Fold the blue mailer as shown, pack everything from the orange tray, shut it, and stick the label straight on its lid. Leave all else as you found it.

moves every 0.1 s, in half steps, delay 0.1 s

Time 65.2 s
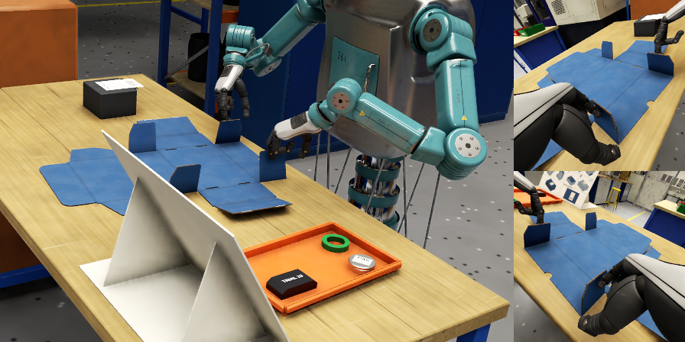C523 R502673737534592478435506424036t515512624i514582626m506544574e518657829 L535673676501592540599493513036t515488624i514418625m506456574e625650643

R484478520503474514500 L510478474486526506500
R488472513505468518500 L504474484482532505500
R491472510505466518500 L504472487480534506500
R493472510505466518500 L504472487480534506500
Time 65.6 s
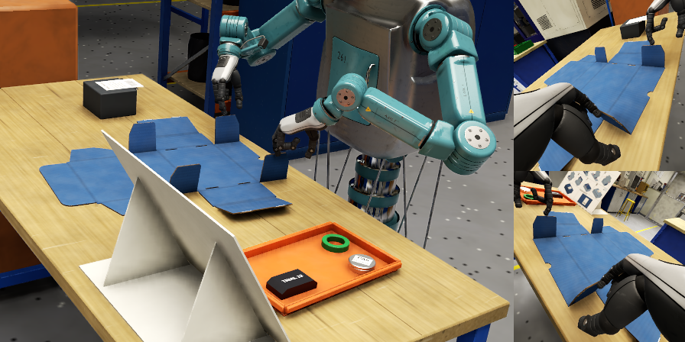C523 R499668742527595486450502413036t515512624i515582626m506544574e514651835 L538668671504595530600497495036t515488624i515418625m506456574e627644638

R493472510505468518500 L504474487483532506500
R492478509505474515500 L504478490486526503500
R495484506502480510500 L502484491489518503500
R497492503500490506500 L501492496494510503500
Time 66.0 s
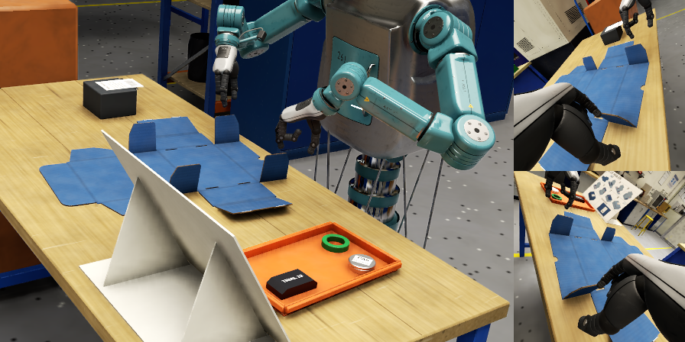C523 R497664744518598494469500405036t515512624i515582626m506544574e509646834 L538663668505598518597500474036t515488624i515418625m506456574e625640635

hold
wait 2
Lt500503500i501497501m500500504
Lt500510501i502490501m499495522
Lt500518500i504481500m498472543
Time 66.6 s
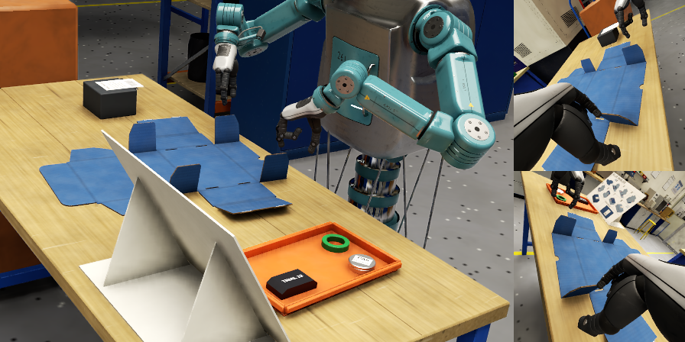C523 R497663744516599495471499404036t515512624i515582626m506544574e508645835 L538663668505599517596500472037t515488624i515417625m506457575e624639634

Lt500519499i505481499m497449543
Lt500514498m498450525
Li502496499m501468508
Lm501482500
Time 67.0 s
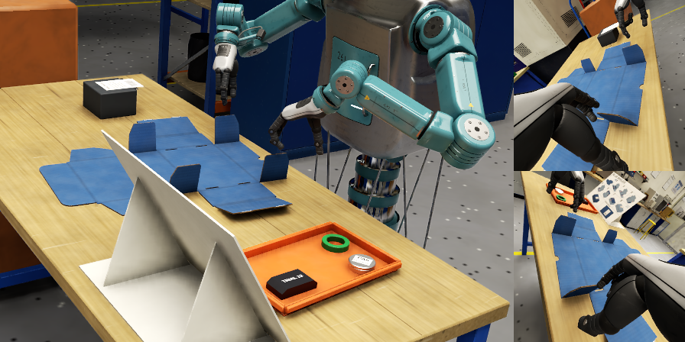C523 R497663744516599495471499404036t515512624i515582626m506544574e508645835 L538663668505598517596500472095t515511623i521396625m503406626e624639634

hold
hold
Rt500497500i500504500m500500504 Lm500499500
Rt500490501i502512501m499505523
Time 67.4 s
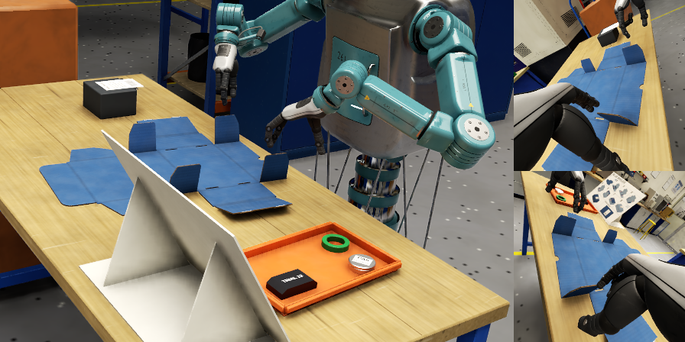C523 R497663744516599495471499404036t515512624i515582626m506544574e508645835 L538663668505598517596500472096t515512623i521395624m504394625e624639634

Rt500482500i504516500m498528543
Rt500480498i505518498m496551542
Ri504513498m498554525
Rm501532507
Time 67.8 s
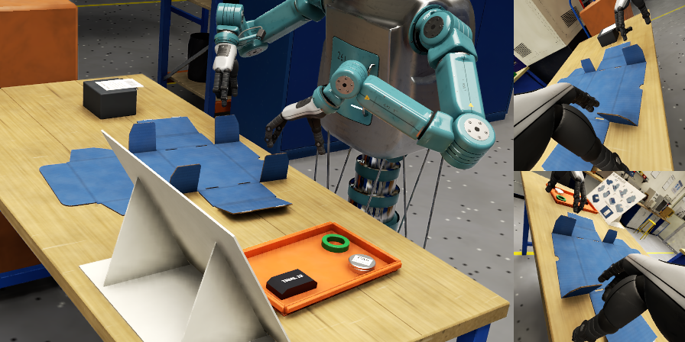C523 R497663744516599495471499404074t515495625i519599626m503569618e508645834 L538663668505598517596500472096t515512623i521395624m504394625e624639634

Rm501516500
hold
R500500500500498500500t500507502i500498501m501498500 Lt500498501i500502501m500502500
R501500496497492506500t500513502i500492501m500490500 L497500503496506504500t500493501i500508501m500508500
